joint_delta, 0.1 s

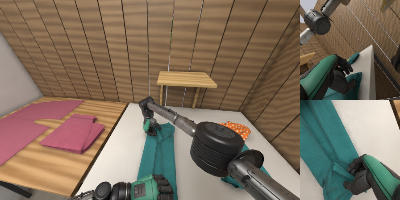R joints 80 -15 -85 30 68 -84 -67, 556 39 842, 28 -63 -72, -30 66 -69, 29, tips 14 25 124, 21 68 125, 4 69 125, -12 67 121, -28 68 110. L joints 1 55 -50 126 124 -16 -98, 257 -19 833, 17 -66 -74, -20 71 -68, 25, tips 15 -27 124, 21 -66 125, 4 -67 125, -12 -65 122, -27 -66 109. Torso joints 267. Base. Camera 136 14 1341, 83 13 -54, 15 -99 -2

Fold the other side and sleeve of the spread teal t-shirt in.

R499509506512503502505498t500502500i500499500m500499501r500501500l501502500 L491504510502505496495498t500499500i500501501m500501500r500499500l500498500 B500500500
